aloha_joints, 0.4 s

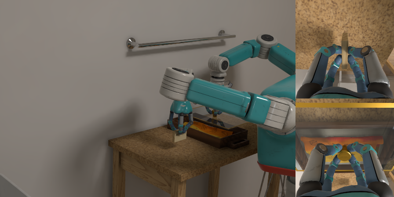R joints 111 48 -92 104 109 -76 -46, 438 -110 95, -1 1 -100, -51 86 1, 20, tips 0 -16 122, 15 0 122, 0 17 123, -18 0 123. L joints 102 58 -85 109 -77 81 -76, 449 175 84, 1 0 -100, -83 -56 -1, 13, tips 0 13 122, 13 0 123, 0 -13 123, -14 0 123. Torso joints 300. Base. Camera -392 1640 672, 54 -80 -27, -82 -57 3
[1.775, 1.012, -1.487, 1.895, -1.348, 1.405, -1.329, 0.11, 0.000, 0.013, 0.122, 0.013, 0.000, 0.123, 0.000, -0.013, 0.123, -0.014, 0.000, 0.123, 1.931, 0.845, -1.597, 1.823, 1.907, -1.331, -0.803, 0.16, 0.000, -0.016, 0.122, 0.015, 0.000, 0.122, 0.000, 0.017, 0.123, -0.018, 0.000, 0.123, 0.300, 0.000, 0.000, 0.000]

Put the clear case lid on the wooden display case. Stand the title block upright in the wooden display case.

[1.785, 1.032, -1.467, 2.052, -1.349, 1.400, -1.241, 0.00, 0.000, -0.013, 0.102, -0.024, 0.000, 0.090, 0.000, 0.022, 0.092, 0.022, 0.000, 0.091, 1.923, 0.701, -1.579, 1.683, 1.901, -1.340, -0.793, 0.05, 0.000, 0.011, 0.103, -0.021, 0.000, 0.092, 0.001, -0.022, 0.091, 0.020, 0.000, 0.092, 0.300, 0.000, 0.000, 0.000]
